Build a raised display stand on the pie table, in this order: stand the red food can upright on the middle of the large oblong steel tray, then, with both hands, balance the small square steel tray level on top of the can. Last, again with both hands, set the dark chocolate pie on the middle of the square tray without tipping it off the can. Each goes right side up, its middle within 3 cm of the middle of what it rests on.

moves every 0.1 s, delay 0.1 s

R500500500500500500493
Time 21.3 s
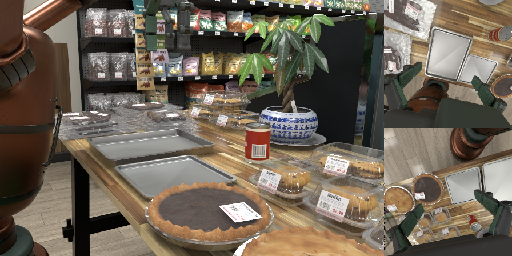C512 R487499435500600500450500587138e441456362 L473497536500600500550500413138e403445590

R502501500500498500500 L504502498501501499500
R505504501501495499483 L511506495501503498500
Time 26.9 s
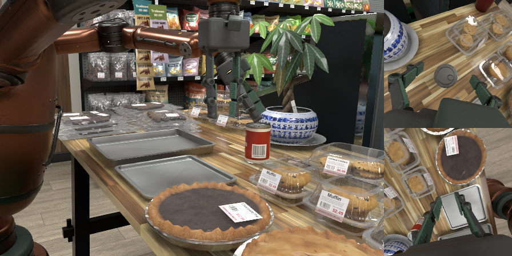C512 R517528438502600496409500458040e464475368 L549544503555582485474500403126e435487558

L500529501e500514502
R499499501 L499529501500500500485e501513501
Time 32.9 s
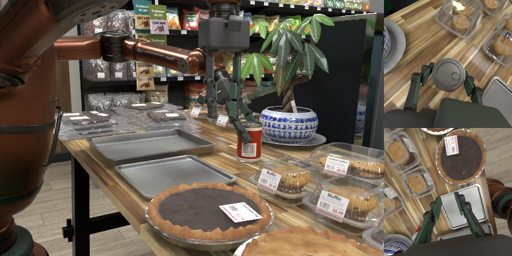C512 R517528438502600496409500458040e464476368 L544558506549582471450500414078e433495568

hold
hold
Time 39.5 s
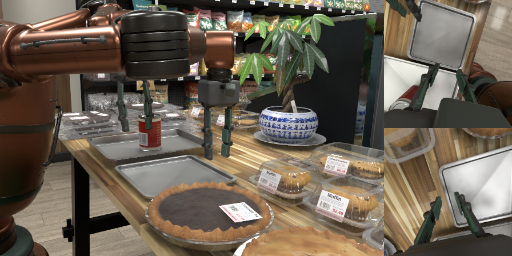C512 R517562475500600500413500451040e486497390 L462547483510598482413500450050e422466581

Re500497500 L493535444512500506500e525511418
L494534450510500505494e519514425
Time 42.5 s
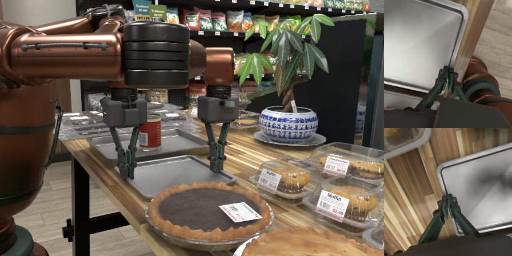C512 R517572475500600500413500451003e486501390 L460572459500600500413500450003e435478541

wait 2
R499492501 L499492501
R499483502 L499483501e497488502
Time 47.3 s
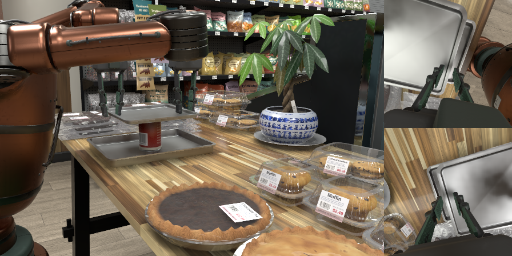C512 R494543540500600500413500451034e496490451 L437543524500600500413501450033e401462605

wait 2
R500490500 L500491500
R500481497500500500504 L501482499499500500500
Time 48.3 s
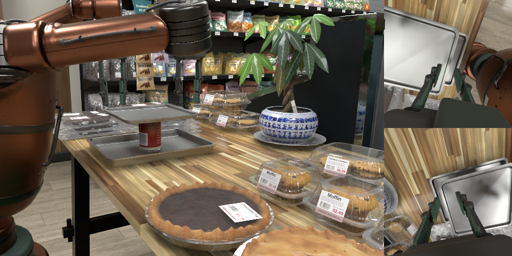C512 R497534525499600503413501450051e496487439 L442534516503600495414500450040e402458601

R513506429503498502500e489501425 L518500462493498496500
R512508429502498502511e484500426 L518501461492499495504
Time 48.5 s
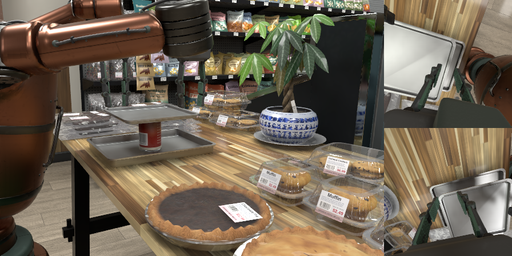C512 R500535514498600505414501450059e496487426 L445534510506599491414500449040e405458598

R513509429502499503500e479498427 L518502462492499495500
R513509429502499503510 L518502462492499495500
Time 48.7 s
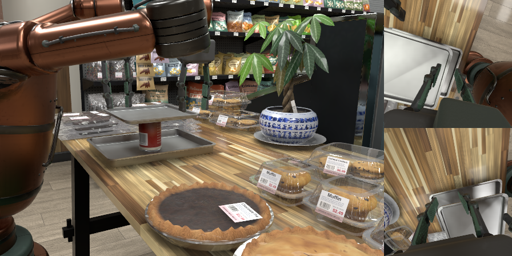C512 R502536503497600507414501448066e494487414 L448534504508599487415500448044e408458595

R513508430503499502500 L518502462493498495500
R513508430503499502510 L517503462493498496504
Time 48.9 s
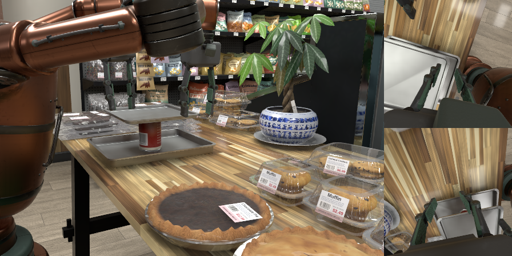C512 R504538492495600508415500448073e490487402 L451534498511598483415500447044e411459593

R513508430503499502500 L518505462493498496500
R513508430503499502510 L518507463492499495500
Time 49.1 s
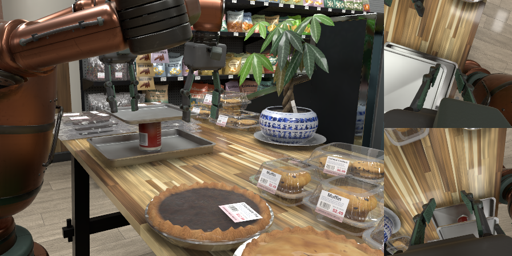C512 R507539480494599510415501448079e485486391 L454535492513597480416500446048e414461590

R512508429502498502500 L517510464492499495500
R513508429503498502510 L516512464493499495504
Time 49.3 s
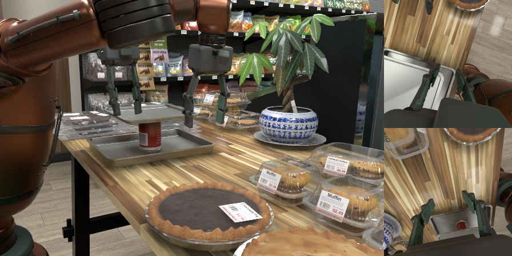C512 R509541469493599512415500447086e479484382 L457536486515596476416500446048e417462587

R513508429503498502500 L516514464493499495500e516513480
R513509430503499502510 L517516465493498495500
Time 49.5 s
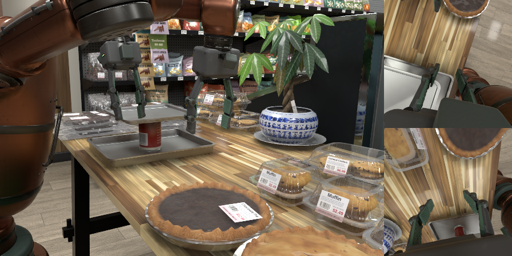C512 R511542458492599514416500446093e472481374 L459538480518595473416500445052e419465584

R513508430502499502500 L516517465493499495500
R513508430502499502511 L515517466493499496503
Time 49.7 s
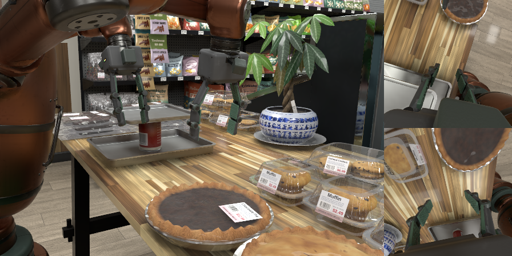C512 R513543447490598516416500445100e465478368 L462541474521593470417500444052e422467580

R513508430502499502500 L516518466493499496500
R513508429503499502511 L516518466493498495500
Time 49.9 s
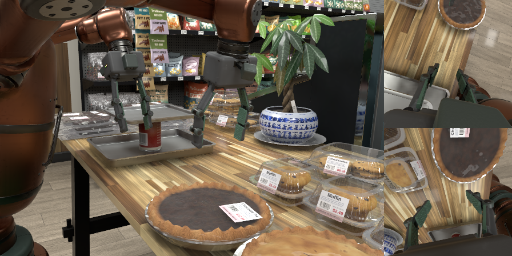C512 R516545436489598517417500445107e459475364 L465544469523591466417500444055e425470577

R513508429503499502500 L516519467494498495500
R513508430503499502510 L515520468494498495504
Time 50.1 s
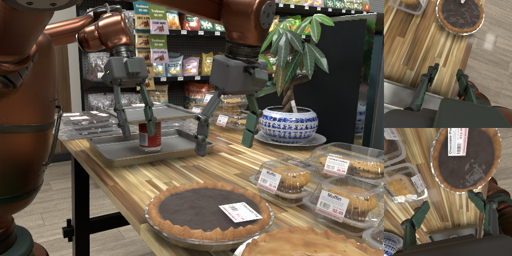C512 R518546424487597519417500444114e454472362 L468547463525590463418500443055e427473574

R513509430502499502500 L515522469494499496500e512523481
R513509430502499502510 L514523470494499496500
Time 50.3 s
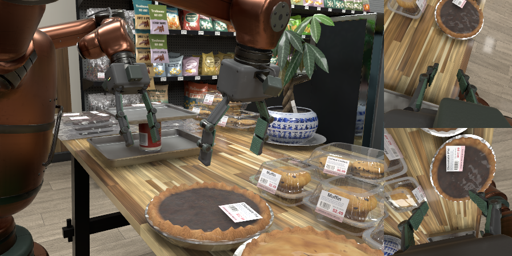C512 R520548413486597521417500444121e451470360 L470550458528588461418500442059e430477571

R513509430502498502500 L513521473494499496500
R512510430502498501509 L510517478
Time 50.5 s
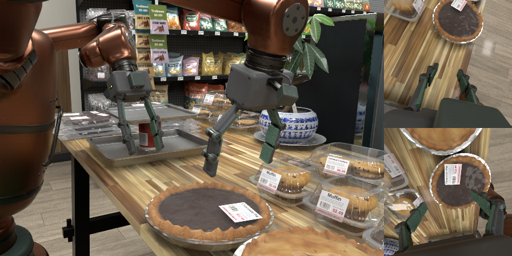C512 R523549402485596522418500443127e449469360 L473554453529586459418500442059e431481568

R512515436502499501500 L507510485497499497500
R510520442502499501504
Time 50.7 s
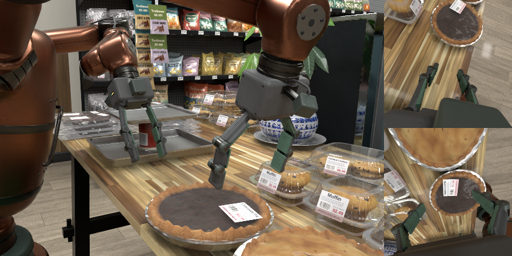C512 R525551391484596524418500442133e449469359 L475556450531585457419500442059e433485565

R508521455 L501502498499500499500
R505519467501499501500
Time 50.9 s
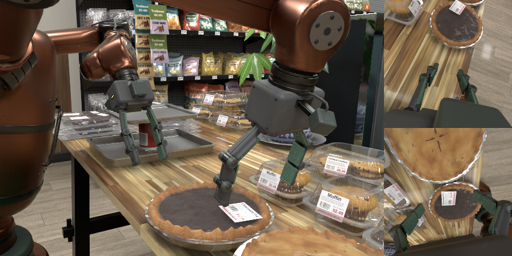C512 R527554382483595525419500442135e451471360 L475557449532584456419501441059e434486564

R503512482
hold
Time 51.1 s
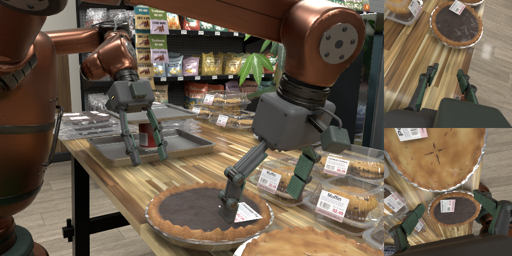C512 R528557377482595526419500442135e452473360 L475557449532584456419500442059e434487564

hold
hold
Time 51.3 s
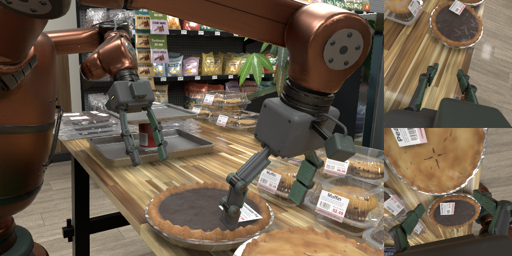C512 R528558375482595526419500441135e453474360 L475557449532584456419500442059e434487564

hold
R498507502 L503506496
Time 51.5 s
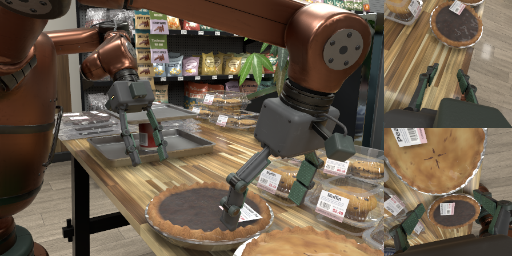C512 R528558375482595526419500441135e453474360 L475557449532584456419500442059e434487564

R496515505 L506513491
R493526508 L510523485
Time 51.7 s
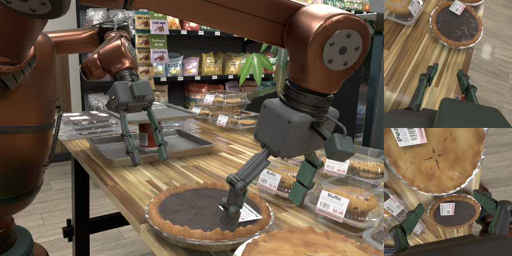C512 R528559375482595525419500441135e453474360 L476558448532584456419500442059e434487564

R492533511 L512528481
R491535512 L514531479
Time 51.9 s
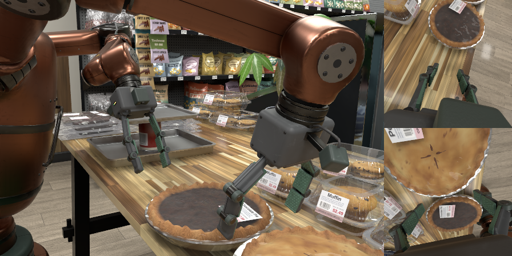C512 R527563377482595525419500441135e453474360 L477562446532584456419500442059e435489561

R490534513 L514531480
R491526513 L512523483
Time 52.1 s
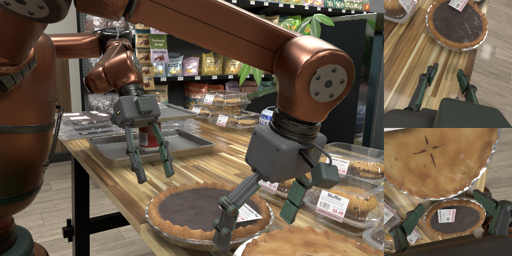C512 R525569379482595525419500441135e454475360 L480567442532584456419500442059e436493558

R490516514501501501500 L509515486
R491505511503500502500
